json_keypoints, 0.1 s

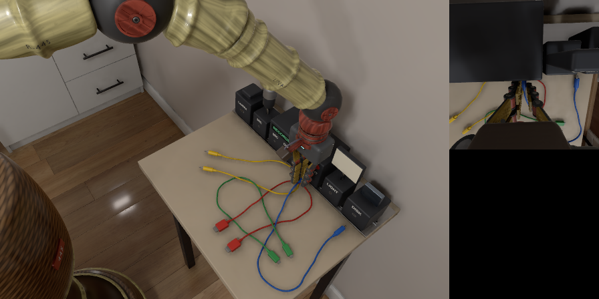R 757 195 55, 3 2 -100, 56 -83 0, 10. Camera 542 -319 828, 2 63 -78, 100 -5 -1
{"arm": {"points": [754.0, 193.4, 174.6, 748.9, 207.9, 54.6, 765.6, 182.9, 54.7]}}

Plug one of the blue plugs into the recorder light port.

{"arm": {"points": [757.5, 195.6, 177.7, 757.0, 207.1, 57.8, 768.3, 190.2, 57.9]}}
